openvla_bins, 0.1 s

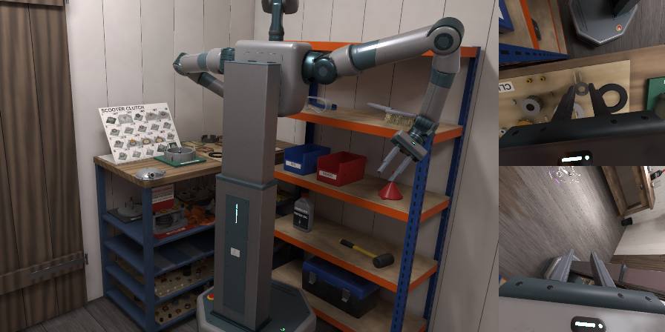R 506 32 1558, -64 75 -15, -76 -65 -2, 42. L -71 -111 2333, -4 96 27, -73 16 -67, 35. Base. Camera 1470, 4 -96 -28

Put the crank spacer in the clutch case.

128 128 128 128 128 128 85 110 121 128 128 128 128 49 128 128 128
